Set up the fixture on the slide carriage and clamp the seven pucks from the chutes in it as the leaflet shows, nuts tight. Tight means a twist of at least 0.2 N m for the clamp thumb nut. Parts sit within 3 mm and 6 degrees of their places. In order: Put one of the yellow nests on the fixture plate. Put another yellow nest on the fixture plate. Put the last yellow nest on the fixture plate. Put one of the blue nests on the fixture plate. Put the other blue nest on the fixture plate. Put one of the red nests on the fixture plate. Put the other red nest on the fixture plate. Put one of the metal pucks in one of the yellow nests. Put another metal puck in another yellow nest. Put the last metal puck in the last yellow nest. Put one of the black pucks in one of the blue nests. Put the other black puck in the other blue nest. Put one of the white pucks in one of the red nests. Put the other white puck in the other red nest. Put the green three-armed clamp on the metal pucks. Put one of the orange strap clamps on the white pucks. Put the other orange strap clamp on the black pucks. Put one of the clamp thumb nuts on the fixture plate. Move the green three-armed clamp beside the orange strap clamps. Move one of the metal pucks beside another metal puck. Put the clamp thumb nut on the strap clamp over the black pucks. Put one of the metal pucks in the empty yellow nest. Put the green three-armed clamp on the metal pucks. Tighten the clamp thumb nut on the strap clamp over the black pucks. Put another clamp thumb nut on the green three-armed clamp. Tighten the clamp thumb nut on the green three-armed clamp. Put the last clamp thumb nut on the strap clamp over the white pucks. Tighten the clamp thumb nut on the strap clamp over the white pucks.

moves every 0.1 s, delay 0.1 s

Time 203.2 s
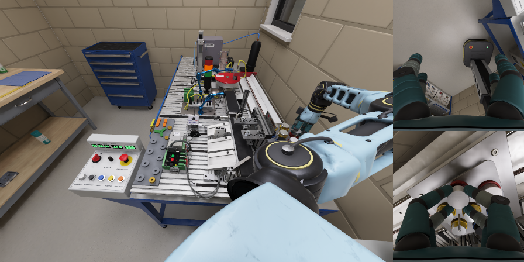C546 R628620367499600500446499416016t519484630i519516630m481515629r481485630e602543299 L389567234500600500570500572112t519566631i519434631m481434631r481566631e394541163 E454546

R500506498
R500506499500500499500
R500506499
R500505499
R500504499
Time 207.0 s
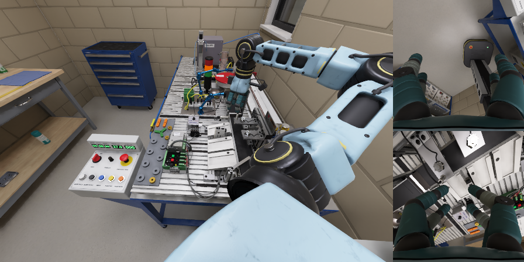C546 R540585371501600500446500416030t519477631i519523631m481522631r481477631e591532315 L389567233500600500570500572112t519566631i519434631m481434631r481566631e395541163 E454546

R489500499
hold
hold
hold
B501500501
B508504507
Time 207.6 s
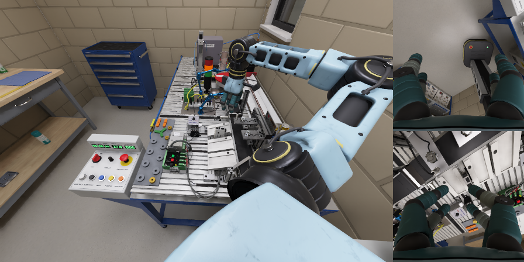C546 R537585371500600500446500416030t519477631i519523631m481522631r481477631e590533317 L389567233500600500569500572112t519566631i519434631m481434631r481566631e394541163 E454546

B521510518
B533516528
B540519533
B539518532
B531514525
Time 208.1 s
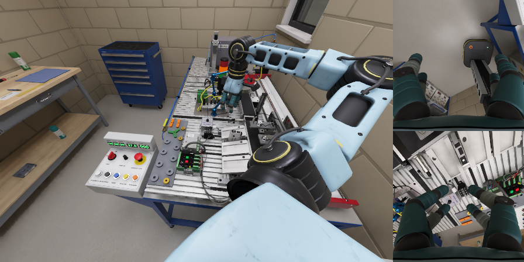C546 R536585371500600500446500416030t519477631i519523631m481522631r481477631e587533318 L389567233500600500569500572112t519566631i519434631m481434631r481566631e393541162 E454546

B517508514
hold
hold
hold
hold
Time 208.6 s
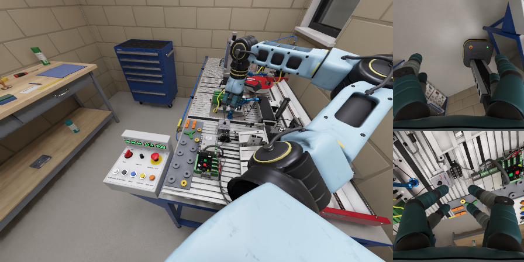C546 R537585371500600500446500416030t519477631i519523631m481522631r481477631e589533317 L390566233500600500570500572112t519566631i519434631m481434631r481566631e394541163 E454546

hold
hold
hold
hold
hold
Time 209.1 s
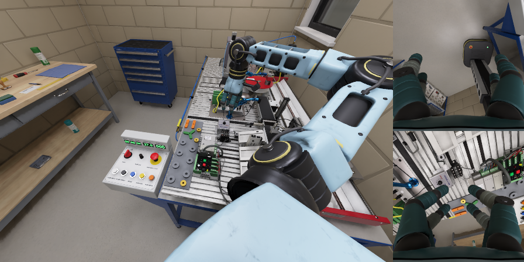C546 R537585371500600500446500416030t519477631i519523631m481522631r481477631e591533316 L389567233500600500570500572112t519566631i519434631m481434631r481566631e395541163 E454546

hold
hold
hold
R500499499500499500500
R496501499500494500500t500502499i500496499m500497499r500503499
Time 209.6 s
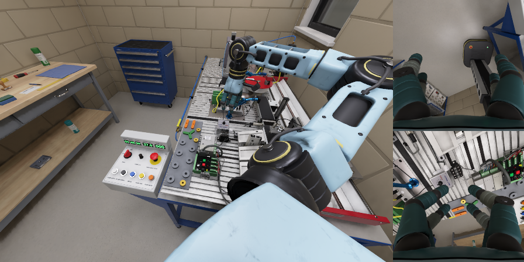C546 R537585371500600500446500416030t519477631i519523631m481522631r481477631e590533316 L389567233500600500570500572112t519566631i519434631m481434631r481566631e395541163 E454546

R491504500500487500500t500506499i500491498m500491498r500508498
R482508502500477500500t500501500i500497500m500498500r500502500
R475510503500467500500t500498501i500503501m500503501r500498501
R469513504500460500500i500505501
R466514504501456501500
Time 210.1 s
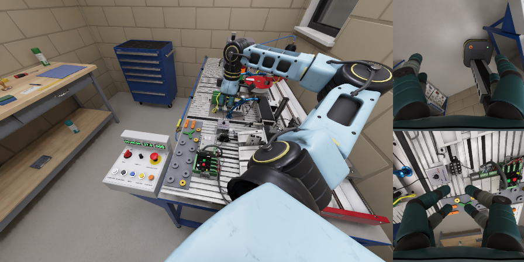C546 R530588373500600500472500404026t519478631i519520631m481520630r481479630e586540323 L389567233500600500569500572112t519566631i519434631m481434631r481566631e394541163 E454546

R465515504501454501500
R464515504501453501500
R464515504500453500500
R464515504500453500500
R463515504501453500500
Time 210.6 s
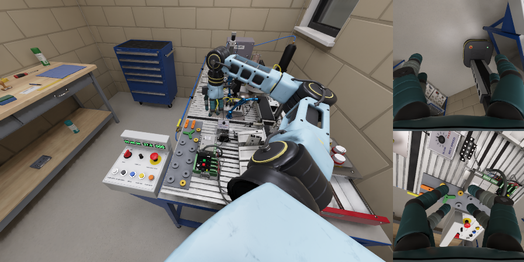C546 R515594375500600499539499408029t519477631i519523631m481522631r481478631e575560334 L389567233500600500570500572112t519566631i519434631m481434631r481566631e394541163 E454546

R463515504501453500500e467526514
R464515504501453501500e468516513
R465515504501453501500e470511511
R467517504501453501500
R470519503501453501500
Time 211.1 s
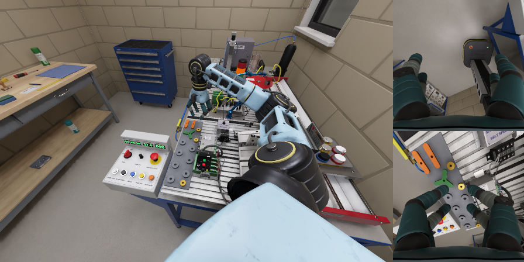C546 R500601377500600499589500454029t519477631i519523631m481522631r481478631e561568339 L389567233500600500570500572112t519566631i519434631m481434631r481566631e395541163 E454546

R475522503501453500500
R479524502501452500500
R483527502501452501500
R487529501501453501500
R491530501501455501500
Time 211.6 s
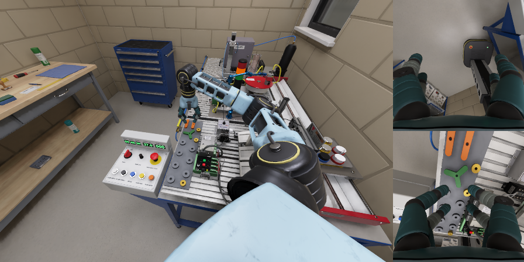C546 R490611378500600499598500522029t519477631i519523631m481522631r481478631e554572340 L389567233500600500570500572112t519566631i519434631m481434631r481566631e395541163 E454546

R495530500501459501500
R498525499501467501500
R500519499501476501500
R501511499500486500500
R501505499500493500500
